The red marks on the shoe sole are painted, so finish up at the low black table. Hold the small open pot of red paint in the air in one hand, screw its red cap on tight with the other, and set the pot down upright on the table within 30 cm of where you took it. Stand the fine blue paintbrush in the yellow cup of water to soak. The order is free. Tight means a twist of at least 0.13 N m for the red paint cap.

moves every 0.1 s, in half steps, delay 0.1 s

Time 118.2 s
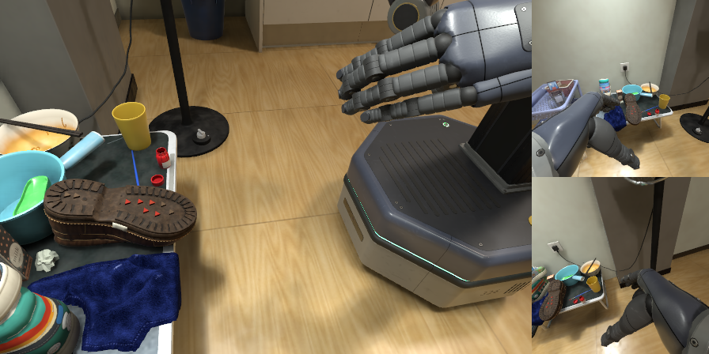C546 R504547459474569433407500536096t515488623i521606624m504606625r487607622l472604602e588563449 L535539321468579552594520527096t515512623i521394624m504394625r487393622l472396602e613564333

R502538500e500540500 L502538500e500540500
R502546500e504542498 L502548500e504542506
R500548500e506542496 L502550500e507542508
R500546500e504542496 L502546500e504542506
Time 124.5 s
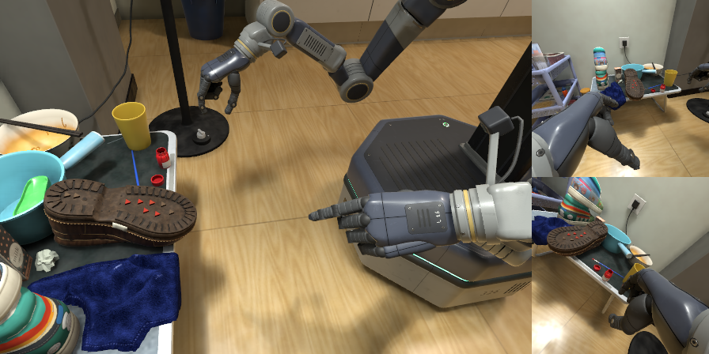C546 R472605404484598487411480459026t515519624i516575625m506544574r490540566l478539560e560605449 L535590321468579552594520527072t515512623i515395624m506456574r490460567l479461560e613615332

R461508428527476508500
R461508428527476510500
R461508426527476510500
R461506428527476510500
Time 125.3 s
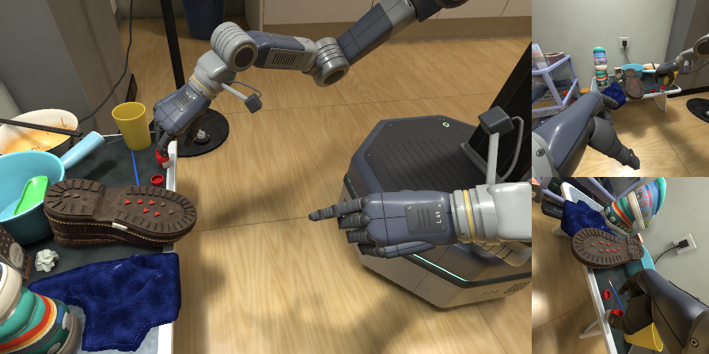C546 R454610374470593520435496424026t515519624i516575625m506544574r490540566l478539560e538585435 L535590321468579552594520527072t515512623i515395624m506456574r490460567l479461560e613615332

R464544466516486507500
R471548488508492503500
R480540503
R490524507
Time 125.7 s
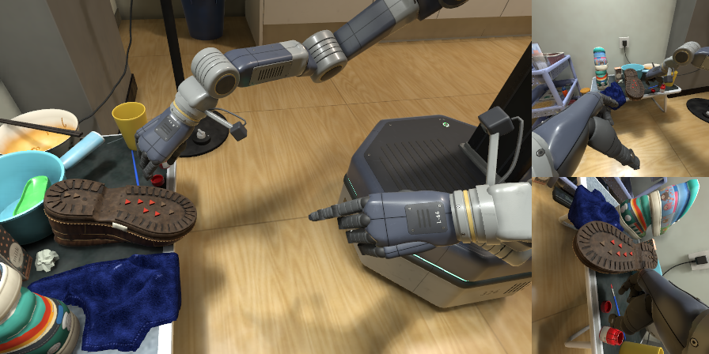C546 R447619370466591526441501419026t515519624i516575625m506544574r490540566l478539560e536581430 L535590321468579552594520527072t515512623i515395624m506456574r490460567l479461560e613615332

R498510504
hold
hold
hold
hold
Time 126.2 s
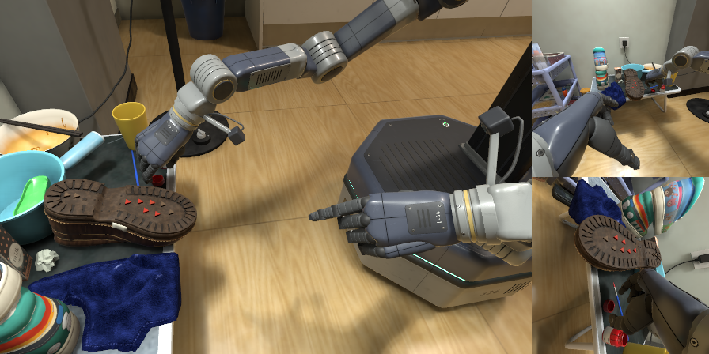C546 R447620371466591525441500419026t515519624i516575625m506544574r490540566l478539560e536582430 L535590321468579552594520527072t515512623i515395624m506456574r490460567l479461560e613615332

hold
R500498502
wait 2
R496510502
R490522505
R488526507500498502500
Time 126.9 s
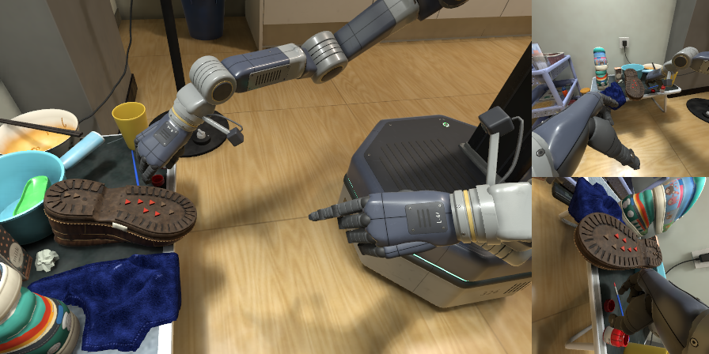C546 R446623371466591525441500420026t515519624i516575625m506544574r490540566l478539560e536582430 L535590321468579552594520527072t515512623i515395624m506456574r490460567l479461560e613615332

R490522507
R492520505
R494516502
R498508502
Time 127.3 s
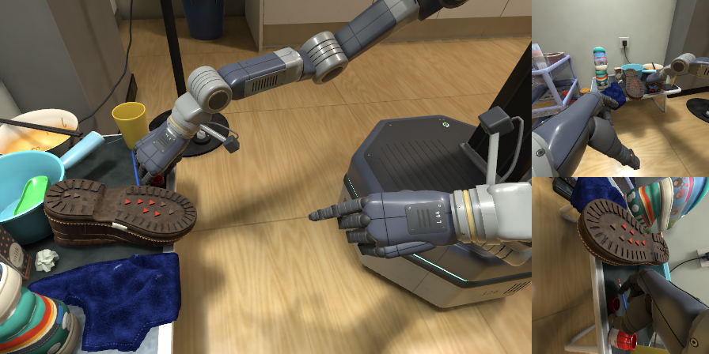C546 R444627372465590525441500419026t515519624i516575625m506544574r490540566l478539560e536582429 L535590321468579552594520527072t515512623i515395624m506456574r490460567l479461560e613615332

R500502502
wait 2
Rt500504500i499497500 Lt500496501i500504501
Rt500512500i499489500 Lt500488501i500511501
Ri500489500 Li500512501
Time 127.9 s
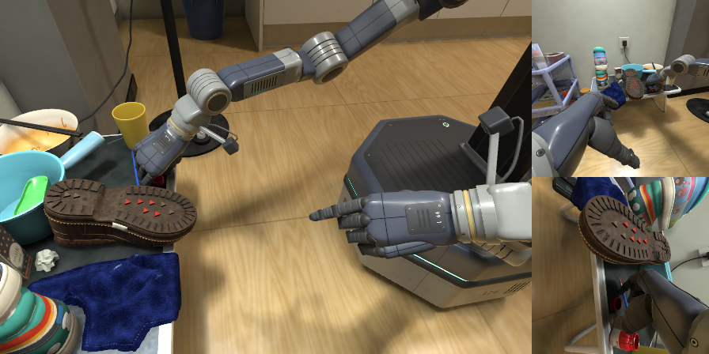C546 R443628372465590525441500419020t515523624i515572625m506543574r490540566l478539560e536582429 L535590321468579552594520527064t515507624i516400625m506456574r490460567l479461560e613615332

Rt500511500i501488500 Lt500487500i500513500
Rt501501499i501497499 Lt500488500i500513500
Rt501507497i501491497m500500498r500501498l501500498 Lt500486500i500513500
Rt502515495i502484495m500500497r500500497 Lt500486500i500512500
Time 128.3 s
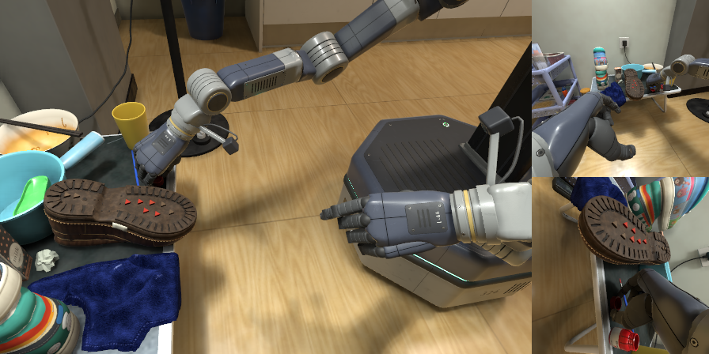C546 R444628372465590525441500419012t515528624i516566625m506544574r490540565l478539560e536582429 L535590321468579552594520527040t515491624i516417625m506456574r490460567l479461560e613615332

Rt502519494i503483494m500500497r500500497l501500497 Lt500495500i500505500r500500499
Ri503483495m500500497r500500497 Li500502500
Rt501519494i502482494m500500497r500500497l501500497 Lt500498500i500502500
Rm500500497r500500497
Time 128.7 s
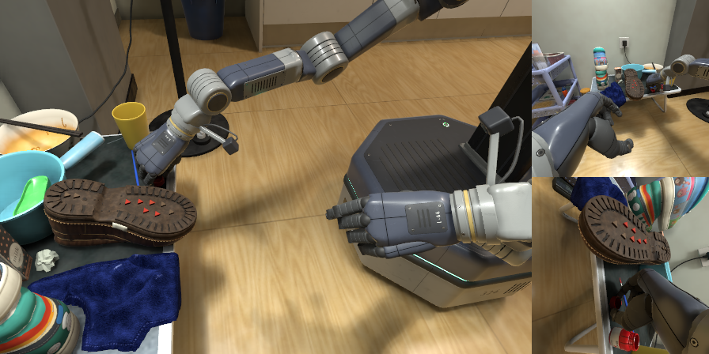C546 R444628372465590525441500419010t515529623i516565625m506544570r490540561l479539556e536582429 L535590321468579552594520527031t515485624i516423625m506456574r490460566l479461560e613615332

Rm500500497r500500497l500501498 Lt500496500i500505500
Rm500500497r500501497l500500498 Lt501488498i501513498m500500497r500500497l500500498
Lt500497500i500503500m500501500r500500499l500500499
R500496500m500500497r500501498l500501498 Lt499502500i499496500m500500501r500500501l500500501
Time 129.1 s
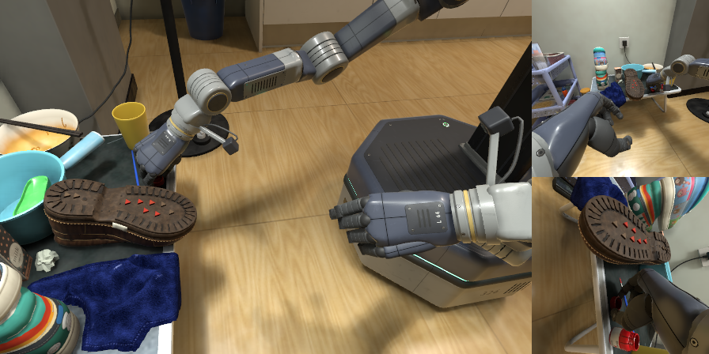C546 R444628372465590525441500419010t515529624i515565625m506544566r490541558l479539553e536582429 L535590321468579552594520527017t516476623i516433624m506456573r490460564l479461558e613615332

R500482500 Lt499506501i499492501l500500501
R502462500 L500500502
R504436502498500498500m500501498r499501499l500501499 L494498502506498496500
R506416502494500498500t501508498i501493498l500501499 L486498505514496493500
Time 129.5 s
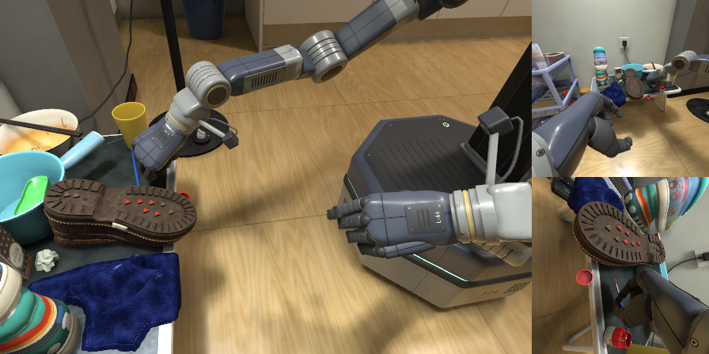C546 R444620372466591524441499419000t516542620i517552621m506544564r490541557l478541552e535580430 L534590321469578554594518528026t515482624i515425625m506456574r490460566l479461560e613615332

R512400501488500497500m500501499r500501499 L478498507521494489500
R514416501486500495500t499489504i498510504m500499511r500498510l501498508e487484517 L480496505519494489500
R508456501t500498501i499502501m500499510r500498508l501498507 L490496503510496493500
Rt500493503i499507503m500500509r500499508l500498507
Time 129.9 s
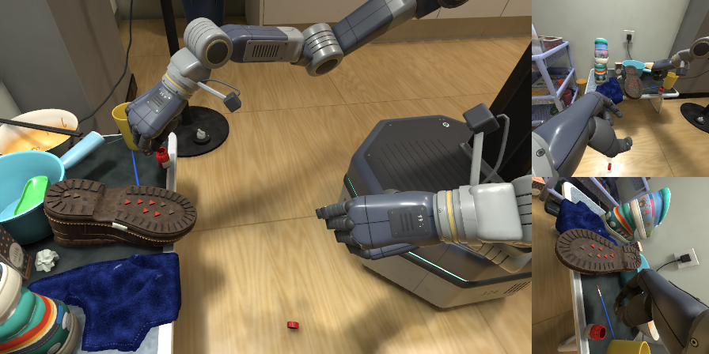C546 R446604372467593517441494419000t515537623i516558624m507543571r490540563l479539557e533578433 L530590323472573562594508533027t515482624i515425625m506456574r490460566l479461560e609614329

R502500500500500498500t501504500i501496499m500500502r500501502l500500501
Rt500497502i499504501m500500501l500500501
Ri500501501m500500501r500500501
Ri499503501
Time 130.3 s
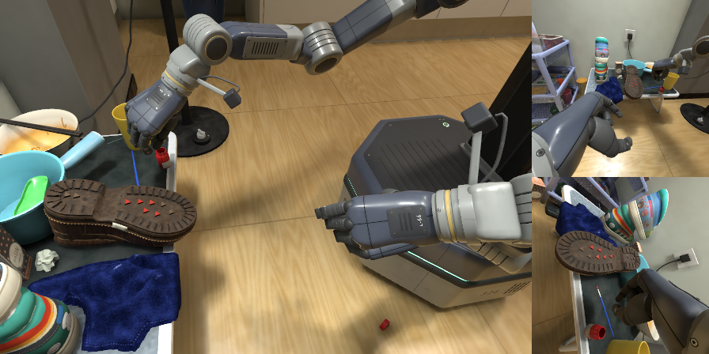C546 R446604372468593517441495419001t515536624i516559625m507544574r490540566l479539559e533578433 L530590323472573562594508533027t515482624i515425625m506456574r490460566l479461560e609614329

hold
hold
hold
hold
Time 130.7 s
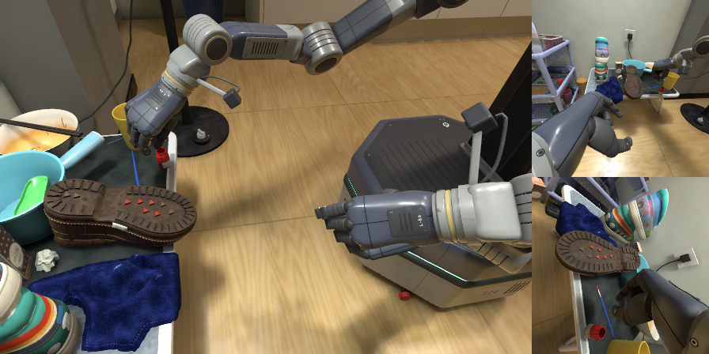C546 R446605372468593517441495419002t515534625i516559625m507544574r490540566l479539559e533578433 L530590323472573562594508533027t515482624i515425625m506456574r490460566l479461560e609614329

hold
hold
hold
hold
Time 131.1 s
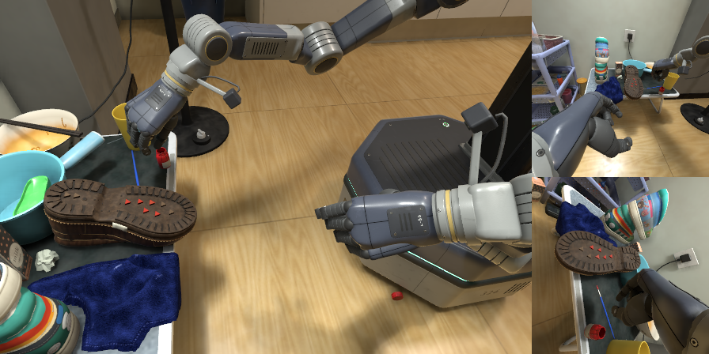C546 R446605372468593517441495419002t515534625i516559625m507544574r490540566l479539559e533578433 L530590323472573562594508533027t515482624i515425625m506456574r490460566l479461560e609614329

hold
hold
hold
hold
